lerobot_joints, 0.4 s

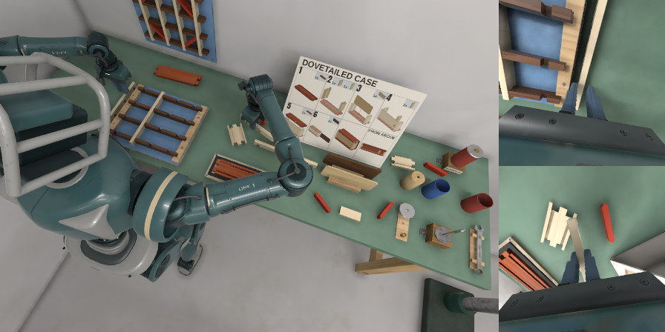R joints 95 59 -93 99 -87 91 -31, 469 -305 955, 0 0 -100, 95 -32 0, 11. L joints 103 53 -107 108 -84 82 54, 442 237 930, 0 0 -100, 0 100 0, 17. Torso joints 363. Base. Camera -62 -432 1783, 40 10 -91, 35 -94 6
{"right_j1.pos": 95.4, "right_j2.pos": 58.7, "right_j3.pos": -92.7, "right_j4.pos": 98.9, "right_j5.pos": -86.7, "right_j6.pos": 91.4, "right_j7.pos": -31.1, "right_grip.pos": 10, "left_j1.pos": 103.1, "left_j2.pos": 52.8, "left_j3.pos": -106.7, "left_j4.pos": 108.0, "left_j5.pos": -84.5, "left_j6.pos": 81.7, "left_j7.pos": 53.6, "left_grip.pos": 16, "t1.pos": 363.4, "forward.pos": 0.0, "left.pos": 0.0, "turn_left.pos": 0.0}

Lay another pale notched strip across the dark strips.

{"right_j1.pos": 94.7, "right_j2.pos": 44.4, "right_j3.pos": -91.2, "right_j4.pos": 103.1, "right_j5.pos": -86.3, "right_j6.pos": 91.2, "right_j7.pos": 13.3, "right_grip.pos": 0, "left_j1.pos": 103.1, "left_j2.pos": 52.8, "left_j3.pos": -106.6, "left_j4.pos": 108.0, "left_j5.pos": -84.5, "left_j6.pos": 81.7, "left_j7.pos": 53.6, "left_grip.pos": 16, "t1.pos": 363.6, "forward.pos": 0.0, "left.pos": 0.0, "turn_left.pos": 0.0}
